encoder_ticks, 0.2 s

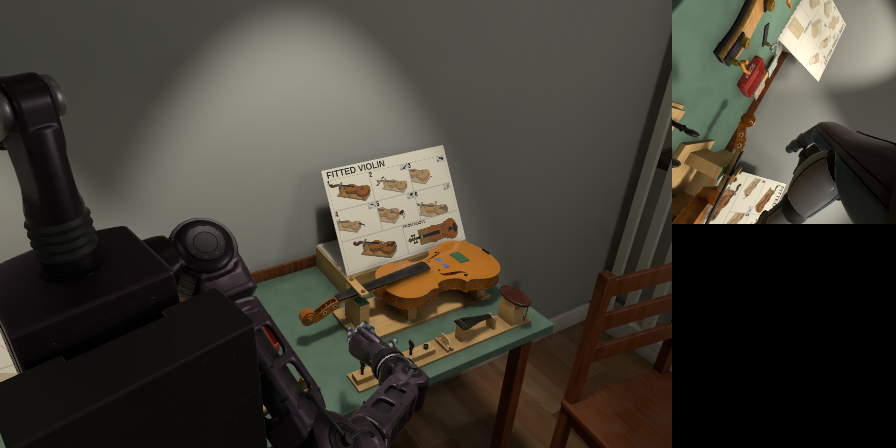R joints -55 -2 65 97 -37 51 -2, 55 -502 172, 54 -80 -25, 84 54 9, 58, tips 13 -9 104, 13 86 105, 5 37 62, -9 33 56, -18 32 51. Torso joints 805. Base. Camera -533 97 903, 66 -57 -49, -66 -75 -1
1418,2024,2789,3154,1628,2633,2029,58,13,-9,104,13,86,105,5,37,62,-9,33,56,-18,32,51,805,0,0,2048

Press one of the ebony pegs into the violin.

1429,2031,2781,3131,1627,2644,2021,39,13,6,105,13,73,106,5,36,62,-9,33,56,-18,32,51,805,0,0,2048
